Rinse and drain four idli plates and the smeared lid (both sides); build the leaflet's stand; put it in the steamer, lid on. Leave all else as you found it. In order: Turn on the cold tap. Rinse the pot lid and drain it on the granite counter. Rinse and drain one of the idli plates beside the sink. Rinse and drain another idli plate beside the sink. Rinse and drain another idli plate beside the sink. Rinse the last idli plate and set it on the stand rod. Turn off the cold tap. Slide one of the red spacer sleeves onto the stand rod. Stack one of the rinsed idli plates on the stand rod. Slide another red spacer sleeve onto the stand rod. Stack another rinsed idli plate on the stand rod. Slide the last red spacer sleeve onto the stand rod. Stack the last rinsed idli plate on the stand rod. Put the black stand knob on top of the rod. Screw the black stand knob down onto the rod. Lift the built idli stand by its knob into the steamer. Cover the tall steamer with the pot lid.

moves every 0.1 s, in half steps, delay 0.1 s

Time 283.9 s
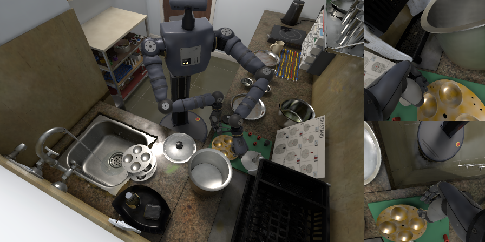C554 R560742411528557423480582554021t515529624i521565625m504564625r488564622l473566609e479698421 L579738364500600500465500594000t521456580i518453624m506456575r490460566l478461560e616663449

L502500500
L502500500
hold
hold
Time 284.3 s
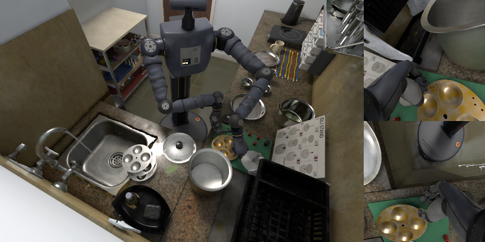C554 R560742411528557423480582554021t515529624i521565625m504564625r488564622l473566609e479698421 L580738364500600500465500594000t521456580i518453624m506456575r490460566l478461560e616663449

hold
hold
hold
hold
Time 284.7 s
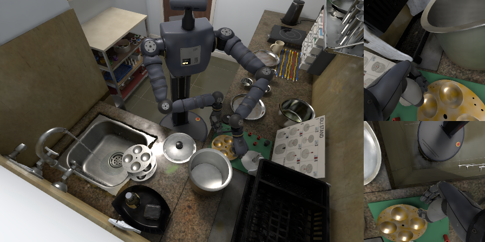C554 R560742411528557423480582554021t515529624i521565625m504564625r488564622l473566609e479698421 L580738364500600500465500594000t521456580i518453624m506456575r490460566l478461560e616663449

hold
hold
hold
hold
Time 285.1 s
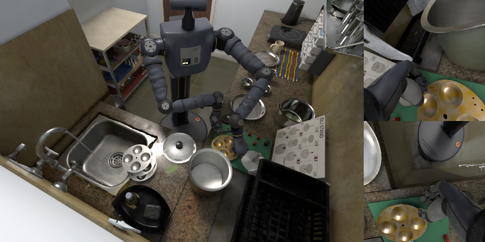C554 R560742411528557423480582554021t515529624i521565625m504564625r488564622l473566609e479698421 L580738364500600500465500594000t521456580i518453624m506456575r490460566l478461560e616663449

R503502486t500499500i500502500m500502500r500503500l500502500 L496516498
R506506473 L494530496500502502500
R504504478500502500500l500502500 L494532498
Rt500499500 L498522498500500500500
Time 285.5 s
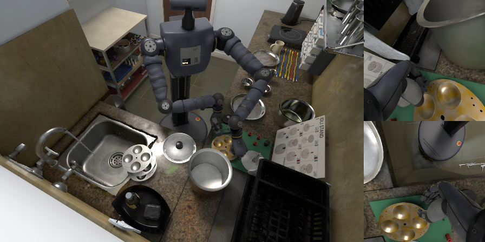C554 R560743407527557423480582554023t515528624i521566625m504566625r488567622l473568609e479697420 L579743363500600500465500594000t521456580i518453624m506456575r490460566l478461560e614665449

L500516500
L500514502
R500500502
Li499500500
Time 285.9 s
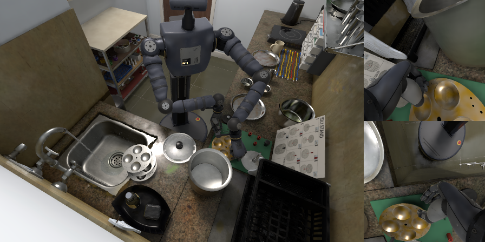C554 R560743407527557423481582554024t515527624i521566625m504566625r488567622l473569609e479697420 L579745363500600500465500594000t521456580i518452625m506456575r490460566l478461560e613667448

L500504500
hold
hold
Li500499500
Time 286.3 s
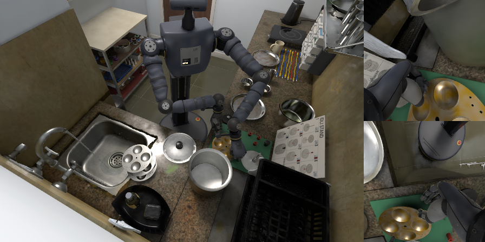C554 R561743407527557423481582554024t515527624i521566625m504566625r488567622l473569609e479697420 L579746363500600500465500594000t521456580i517453624m506456575r490460566l478461560e613667448

hold
L500500500
hold
Li499497501
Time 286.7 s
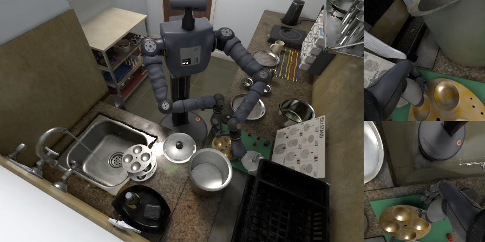C554 R561743407527557423481582554024t515527624i521566625m504566625r488567622l473569609e479697420 L579746363500600500465500594000t521456580i518455624m506456575r490460566l478461560e613667448

hold
hold
Li499496501
Li499496501
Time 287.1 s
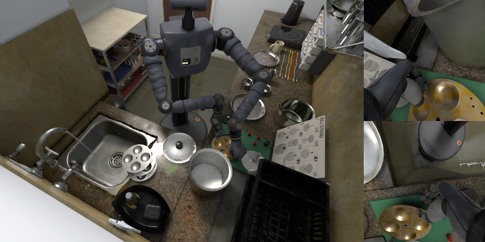C554 R561743407527557423481582554024t515527624i521566625m504566625r488567622l473569609e479697420 L579746363500600500465500594000t521456580i517454624m506456575r490460566l478461560e613667448

hold
Li499495501
hold
R502500496 Li499495502
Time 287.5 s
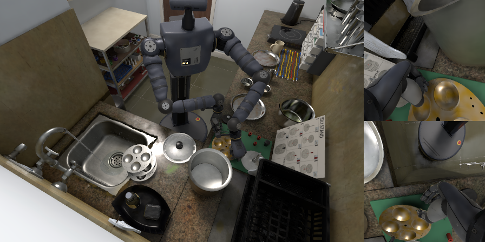C554 R561743407527557423481582554024t515527624i521566625m504566625r488567622l473569609e479697420 L579746363500600500465500594000t521456580i517454624m506456575r490460566l478461560e613667448

R505500488 Li499494502
R507500481
R507500479
R507500479
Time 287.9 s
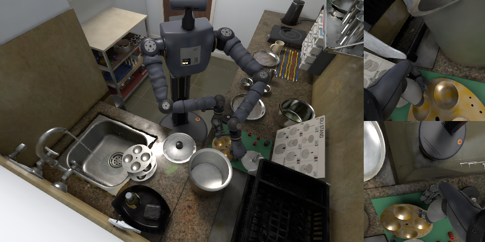C554 R562743404527557423481582554024t515527624i521566625m504566625r488567622l473569609e480696420 L579746363500600500465500594000t521456580i517449626m506456575r490460566l478461560e613667448

R507500481 Li499500500
R507500481
R507500479 Li500501500
R505500484 Li500502499
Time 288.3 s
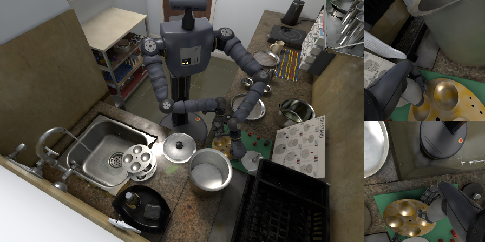C554 R563743400527557423481582554024t515527624i521566625m504566625r488567622l473569609e481695419 L579746363500600500465500594000t521456580i517449626m506456575r490460566l478461560e613667448

Li500502499
hold
Li500502499
R500500500
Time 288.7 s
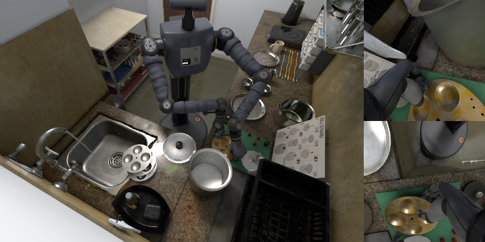C554 R564743399527557423481582554024t515527624i521566625m504566625r488567622l473569609e481695419 L579746363500600500465500594000t521456580i517450625m506456575r490460566l478461560e613667448

Rt500501500i500499500m500499500r500499500l500498500 Li500503499
Rt500505500i500496500m500495500r500495500l500495500 Li500503499
Rl500495500 Li500503499
Rt500504500i500496500m500495500r500495500l500495500 Li500503499
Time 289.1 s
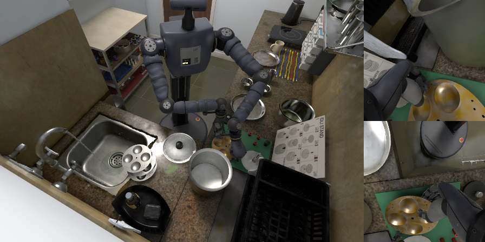C554 R564743399527557423481582554017t515531624i521563625m504562625r488564622l472565609e481695419 L579746363500600500465500594000t521456580i517451625m506456575r490460566l478461560e613667448

Rt500504500i500495500m500495500r500495500l500495500 Li500504499
Rt500504500m500495500r500495500l500494500
Rt500504500i500495500m500495500r500495500l500499500 Li501505498
Rt500504500i500495500m500495500r500495500 Li500501499
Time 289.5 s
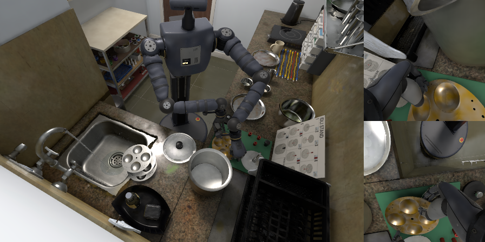C554 R564743399527557423481582554007t515535624i521558625m504557625r488558622l472559610e481695419 L579746363500600500465500594000t521456580i518455624m506456575r490460566l478461560e613667448

Rt500504500i500495500m500495500r500495500
Rt500504500i500495500m500495500r500495500 Li500499501
Rt500502499m500499499r500499499l500499500 Li500498501
Rt502520492i499491496m500495497r500497498
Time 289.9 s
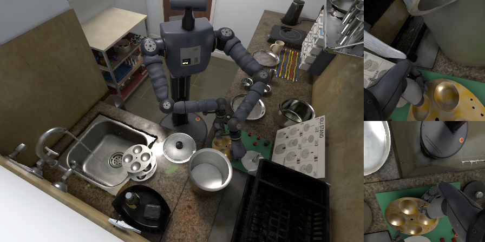C554 R564743399527557423481582554002t515537625i521554626m504553626r488554622l472561609e481695419 L579746363500600500465500594000t521456580i518454624m506456575r490460566l478461560e613667448

Rt505535481i498483491m501492494r500495498l501497499 Li499498501
Rt507542474i498479488m501489493r501495498l501497499 Li500499500
Rt506540476m501488494r501494497 Li500501500
Rm500488494r501493497 Li500499500
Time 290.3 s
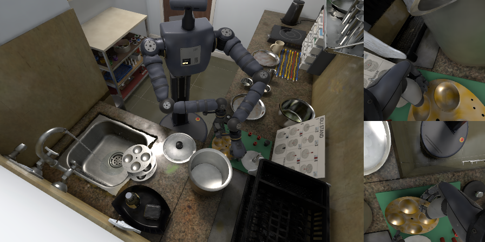C554 R564743398527557422481582554000t516541623i523553625m505553625r488554622l473559609e481695419 L579746363500600500465500594000t521456580i518453624m506456575r490460566l478461560e613667448

Ri497478489 Li500501500
Ri497478488 Li500499500
L500500500
L500470502i499498501
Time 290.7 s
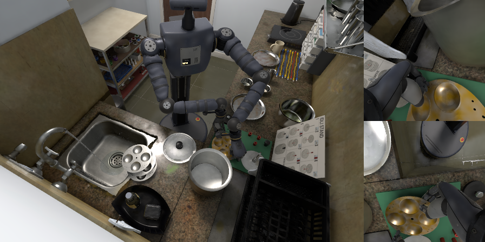C554 R564743399527557422481582553000t515541623i522553625m502552625r487554622l472558609e481695419 L579746363500600500465500594000t521456580i518454624m506456575r490460566l478461560e613667448

L500426502e520456505
L505398508e529440508
L507396518e533438516
R498492504492500495500 L512402527
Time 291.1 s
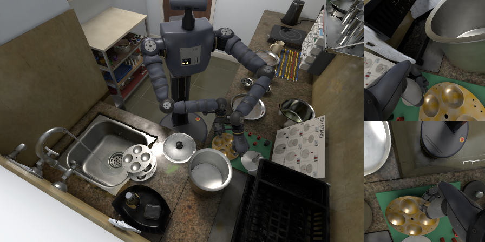C554 R564743399527557422481582553000t515541623i522553625m502552625r487553622l473558609e481695419 L580727365500600500465500594000t521456580i517452625m506456575r490460566l478461560e619657450

R499482508477500490500 L517402535
R497476510467500488500 L519404541
R495474510463500487500e494502498 L519404541e535450536
R495470514463500487500e490506501 L512432529e522462525
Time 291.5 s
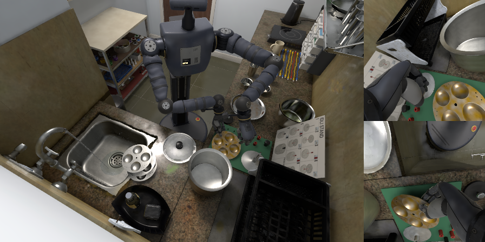C554 R563738400531537412488593535000t516541623i522553625m503551624r488550620l473557608e479695419 L583707373500600499465500594000t521456580i517452625m506456575r490460566l478461560e627646458

R493468517463500487500 L505472514
R491466519463500487500 L500498502
R491464521463500487500
R495474518475500490500 L498500498
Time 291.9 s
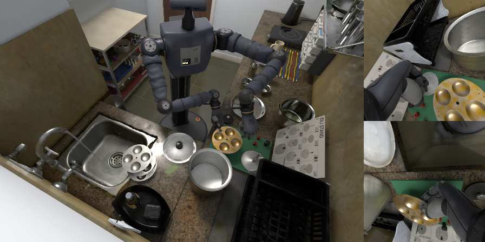C554 R562730404533509406497600508000t516541623i522553625m503551624r488550620l473557608e478696419 L584703375500600500465500594000t521456580i517452625m506456575r490460566l478461560e628644459

R499488510490500495500
Rt504538476i497477487r500497499
hold
hold
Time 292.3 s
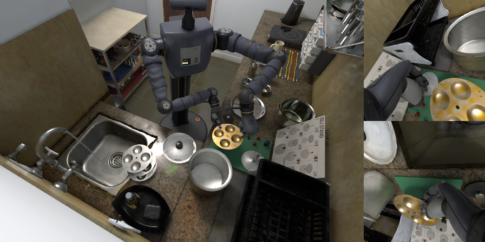C554 R562728405534504406500600504000t515541623i521553625m503551624r487550620l473557608e478696419 L584703375500600500465500594000t521456580i517452625m506456575r490460566l478461560e628644459

hold
R498500500498500500500
hold
hold
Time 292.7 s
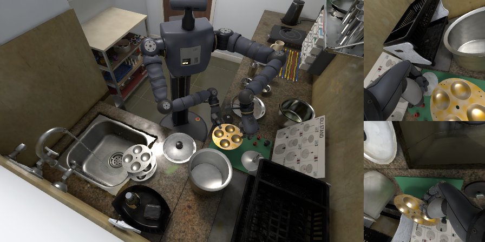C554 R561728405534503406499600503000t515541623i521553625m503551624r487550620l473557608e478696419 L584703375500600500465500594000t521456580i517452625m506456575r490460566l478461560e628644459

R500498500
hold
hold
R500500502
